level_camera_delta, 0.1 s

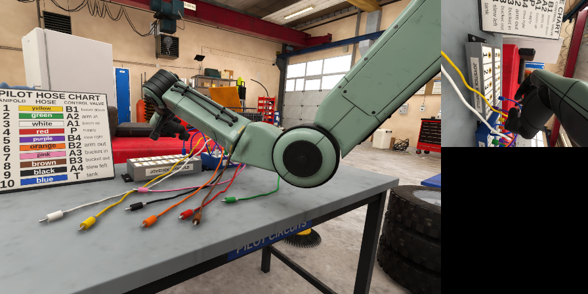R -135 105 745, 46 58 67, -79 -7 60, 11, tips 23 35 129, 23 78 131, 8 52 90, -13 48 79. Camera 1100, 1 18 98, 100 -4 0

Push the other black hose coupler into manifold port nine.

R495519455475502521499t500500500i500500500m500500500r500500500
